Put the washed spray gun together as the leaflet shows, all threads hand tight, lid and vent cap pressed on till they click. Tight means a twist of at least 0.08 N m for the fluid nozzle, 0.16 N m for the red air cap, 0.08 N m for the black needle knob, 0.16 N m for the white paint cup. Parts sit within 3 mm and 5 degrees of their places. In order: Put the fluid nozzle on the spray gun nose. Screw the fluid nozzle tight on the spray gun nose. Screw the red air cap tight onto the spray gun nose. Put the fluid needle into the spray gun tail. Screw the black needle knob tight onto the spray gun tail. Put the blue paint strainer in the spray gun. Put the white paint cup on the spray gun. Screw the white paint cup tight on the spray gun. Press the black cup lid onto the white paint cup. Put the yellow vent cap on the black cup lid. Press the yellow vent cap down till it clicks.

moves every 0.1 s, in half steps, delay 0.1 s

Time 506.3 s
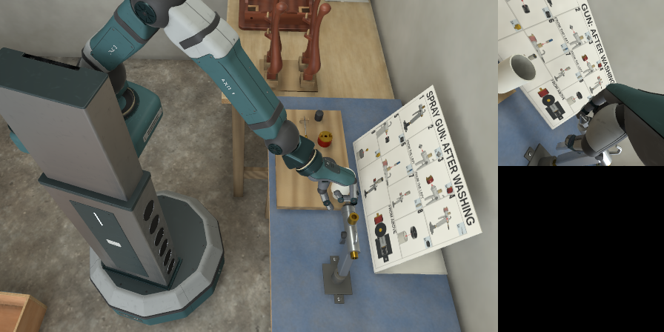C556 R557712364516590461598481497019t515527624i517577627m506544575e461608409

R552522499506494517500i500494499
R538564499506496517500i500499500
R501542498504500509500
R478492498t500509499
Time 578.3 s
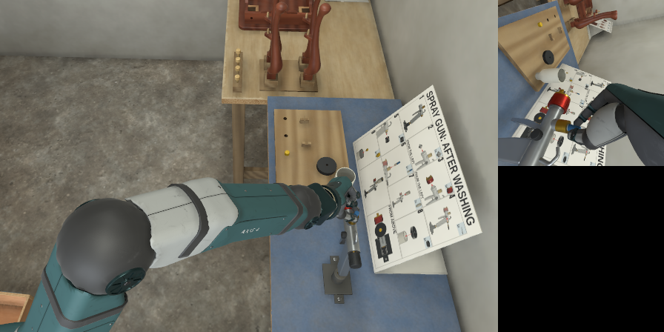C556 R559698351561577482529499596001t516536625i516558626m507545564e463602293

Rt500492500i499508500m500500502
Rt499495500i499505500m500497505
Rt500497500m500499504
hold
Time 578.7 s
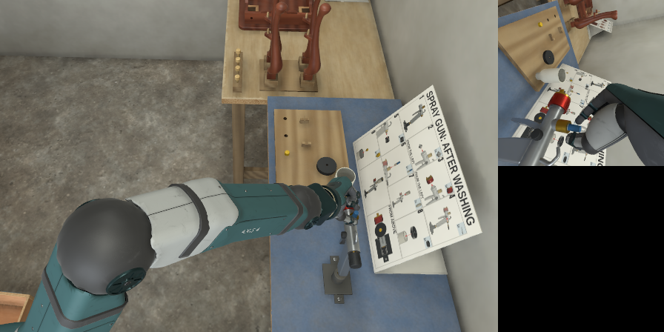C556 R559698351561577482529499596011t515529625i515565626m507544567e463602293

Rm500500502
R499496502t500495500i500504500m500500502
R492478509502498501500t500484500i500516500m500500502
R486462524502498504500t500480500i500520500m500500502
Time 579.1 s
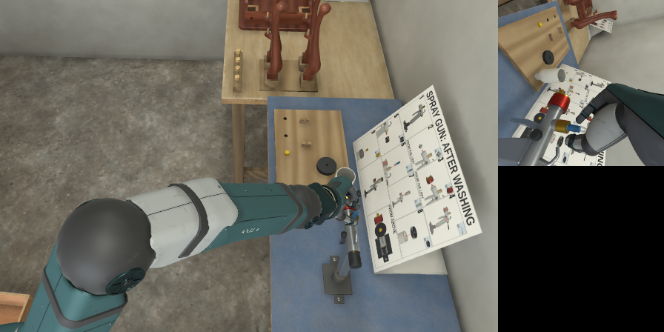C556 R559697351561578482529499596015t515525625i515568626m507543570e463602293

R486470550503498511500t500484500m499500502
R493490575502498515500i500507499m499500503
R501516603504500521500
R505532617505502524500
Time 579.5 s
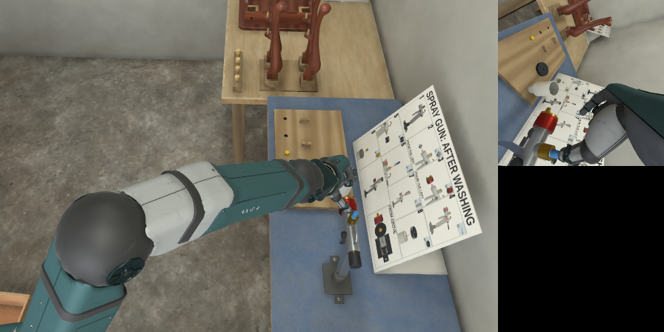C556 R557693363554583485528500596043t515507625i515586626m506543573e462603295

R508548619505506524500
R513562610506508522500
R524582589508512519500
R534600564508514514500
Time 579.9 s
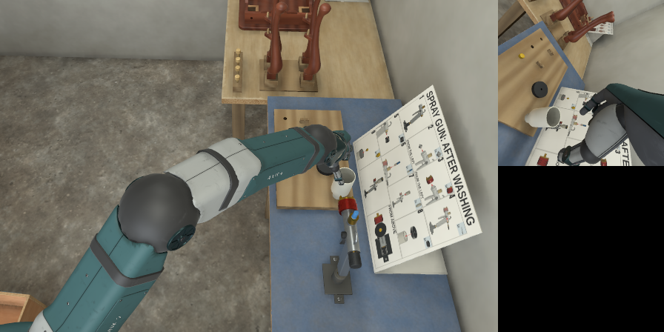C556 R560704386538591485532502595044t515506625i515587625m506543574e472617309

R531596542507512509500
R523578523506508506500
R512544512
R505516503503502499500
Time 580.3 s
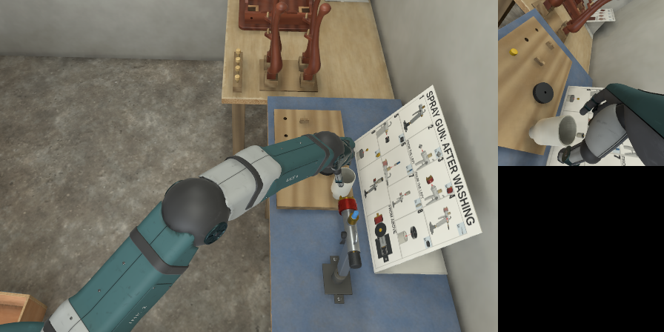C556 R566722394531594486539501592044t515506625i515587625m506543574e481634319

hold
hold
R500512500
R502526501
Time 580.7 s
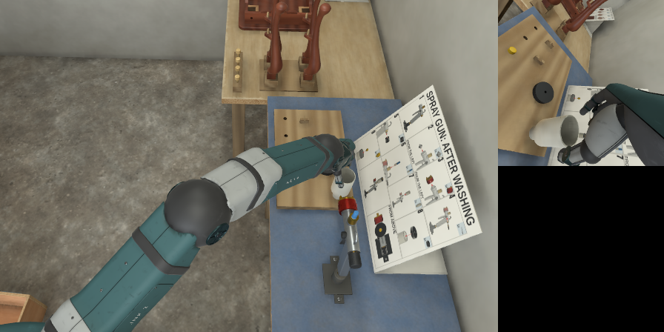C556 R566723394531594487540500592044t515506625i515587625m506543574e482636319

R504532500
R505528499
R503516499
hold
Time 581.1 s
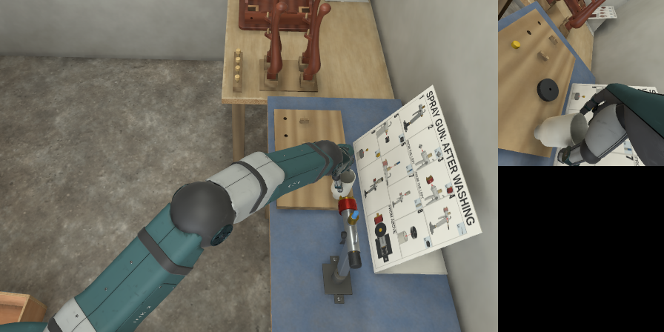C556 R567729394531594486540500592044t515506625i515587625m506543574e483639320

hold
Rt500504500i500494500
hold
Rt500504500i500494500
Rt500503500i500495500
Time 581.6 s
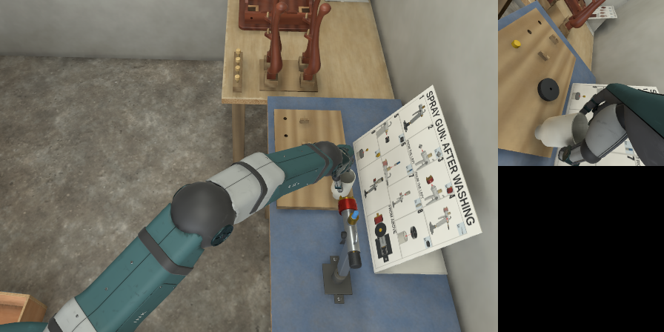C556 R567729394531594486540500592039t515509625i515582625m506543574e483639320

Rt500503500i500495500
Rt500503500i500495500
Rt500503500i500495500
Rt500499500i500500501
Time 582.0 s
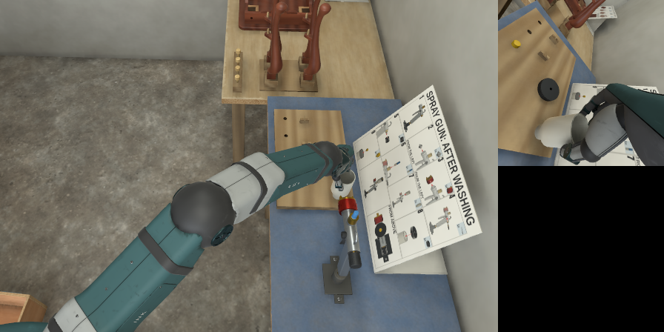C556 R567729394531594486540500592032t515512625i515576625m506543574e483639320

Rt500503500i500497500
Rt500507499i501492499m501500497
Rt500511499i501489498
Rm500500497
Rt500512499i501488498m500500497
Rt501512499m500500497
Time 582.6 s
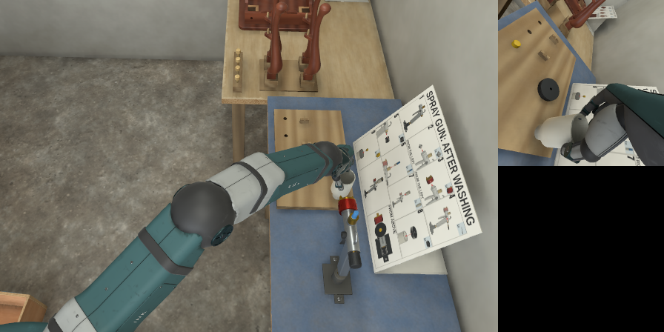C556 R567729394531594486540500592030t515514624i515575625m506543571e483639320

Rm500500497
R501498498m500500497
R500484500
R500468500m500500497
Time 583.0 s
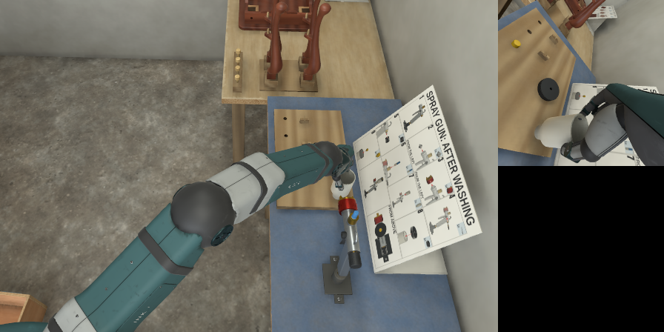C556 R567729394531594486540500592030t515514625i515575625m506543567e483639320

R499452497
R502438492501502498500
R509414477502504497500m500501498
R515392463505506496500
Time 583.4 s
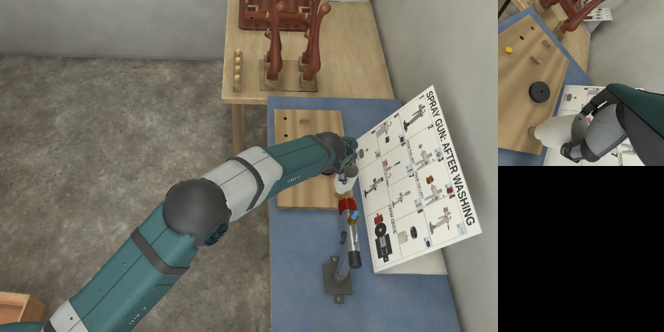C556 R567718393532594487540499591030t515514625i515575625m506543564e482634318

R519380449506508494500
R518382439506508494500
R513384431503510495500
R504388423502510497500
